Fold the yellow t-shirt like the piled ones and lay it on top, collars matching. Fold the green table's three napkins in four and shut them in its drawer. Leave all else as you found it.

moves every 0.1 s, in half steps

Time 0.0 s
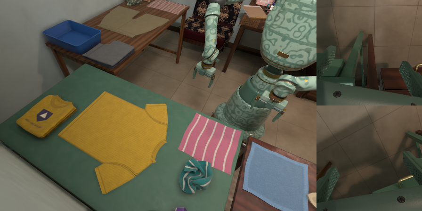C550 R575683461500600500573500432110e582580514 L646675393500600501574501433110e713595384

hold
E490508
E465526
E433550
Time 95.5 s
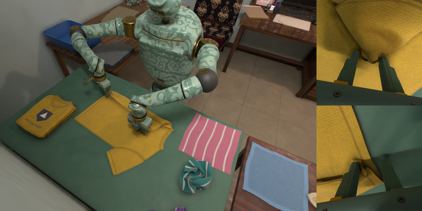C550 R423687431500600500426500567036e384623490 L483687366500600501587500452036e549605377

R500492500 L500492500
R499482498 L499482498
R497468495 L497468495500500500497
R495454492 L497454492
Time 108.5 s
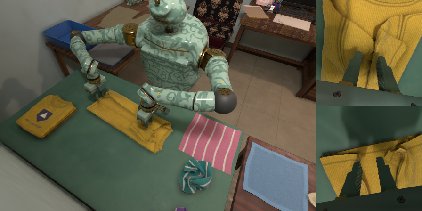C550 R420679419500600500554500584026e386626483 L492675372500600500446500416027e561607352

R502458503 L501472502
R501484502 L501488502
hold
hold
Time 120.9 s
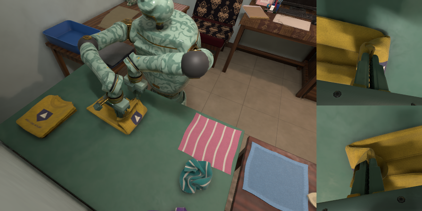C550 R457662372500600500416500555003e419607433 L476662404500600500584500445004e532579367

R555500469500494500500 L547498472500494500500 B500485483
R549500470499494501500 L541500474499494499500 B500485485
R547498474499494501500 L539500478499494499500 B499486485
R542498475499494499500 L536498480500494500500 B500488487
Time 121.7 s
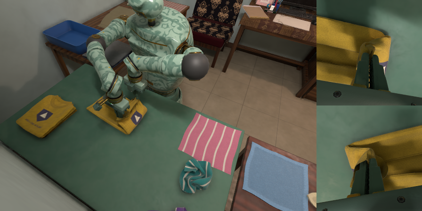C550 R457662373500600500416500555003e427608438 L476662404500600500584500445004e532581366

R511498494 L510498496 B500497496
R506500497 L506500497
hold
hold
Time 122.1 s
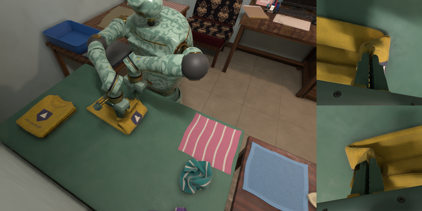C550 R457662372500600500416500555003e428608438 L476663404500600500584500445004e532581367

hold
hold
R489502509499500499500 L489502509
R476504519 L478504517499500499500
R463506526497500497500 L465508524497500497500
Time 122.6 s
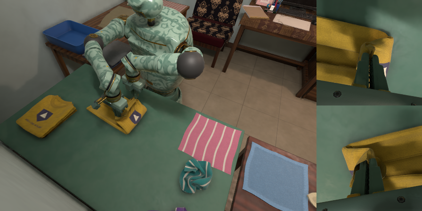C550 R454663375500600499416501555003e424608440 L473663406501600499584498445004e528580367

R461508529499500496500 L461510529
R456512530499500496500 L458512532500500497500
R452514532499500496500 L455512532499500496500
R448516536499500496500 L454516533
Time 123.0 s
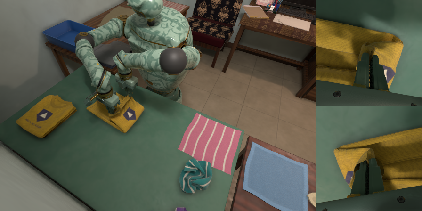C550 R444666381503600497416504555003e411610445 L464666412504600498584495445004e514580372

R447518537499500496500 L451518533497500497500
R448522536499500496500 L449520534497500497500
R447524534499500496500 L449524534497500497500
R447526534497500497500 L451526533497500497500
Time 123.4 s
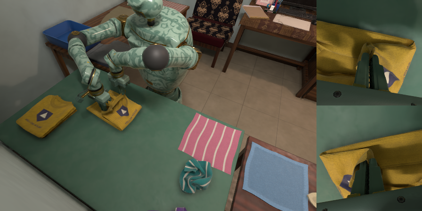C550 R433671389507600496417508555003e398613454 L453671419507600496583492445004e500582379

R449528534497500497500 L452528532497500497500
R451528533497500494500 L456528530497500497500
R454528530 L458528529497500497500
R459528527499500496500 L463528526497500497500
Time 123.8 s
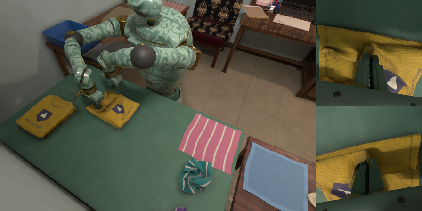C550 R422677395510599494417511554003e389617463 L443677425510599494583488446004e488587387

R465526524497500497500 L468528524
R470524521 L472524520499500499500
R476520516499500499500 L479520516499500499500
R487514510 L489512509499500499500
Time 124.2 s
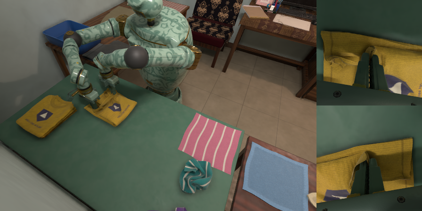C550 R416682399511599493417514554003e385621469 L438682429512599492583486446004e481592392

hold
L500500500
hold
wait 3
R499502501 L499502501
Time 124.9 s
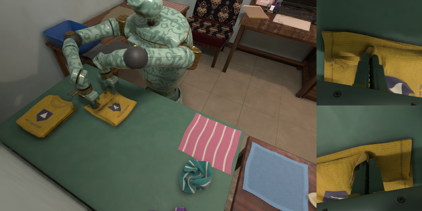C550 R416683399511599493417514554003e384621470 L438683429512599492583486446004e480593393

R496506504500500500511 L496506504500500500510
R493506504 L494508506
R493504504500500500514 L494506506500500500522
R492502506503500503500 L493504507501500504500
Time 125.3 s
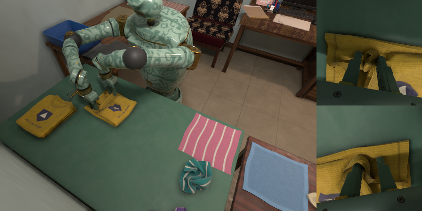C550 R415684400511599493417514554028e384622471 L437684430512599492583486446029e479594394

R487502510503500506500 L487502510504500507500
R482502513504500507500 L482500513506500508500
R478502517506500508500 L476502516506500508500
R475500517506500508500 L475502517506500508500
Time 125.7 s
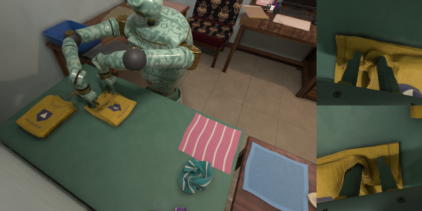C550 R411685403507600496417508555028e383621472 L433685432507600496584492446029e479596394

R473498519506500508503 L473498519506500508500
R473496519506500508500 L473496519506500508500
R473494519504500510500 L473494519504500507500
R478486517503500506500 L479486516503500506500
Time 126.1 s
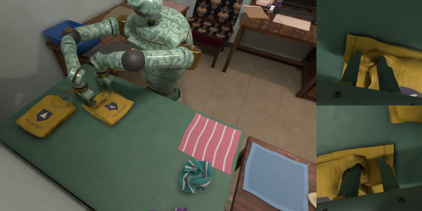C550 R406684406501600500416501555031e382618473 L427684436501600500584499445029e477598395

R482474513501500501504 L482474513500500503507
R492458506 L492458509
R497452503 L499452504
R500464500 L501466499
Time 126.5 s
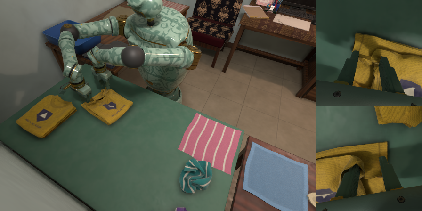C550 R403677408500600500416500555035e381613476 L425677438500600500584500445036e478594397

L501486499
L500498500
hold
hold
hold
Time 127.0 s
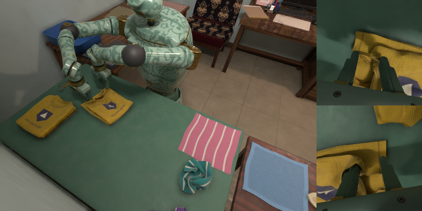C550 R403675408500600500416500555035e381612476 L425675437500600500584500445036e478593396

R503502500491500489493
R503506500486500478500
R503508500481500470500
R504508499480500469500
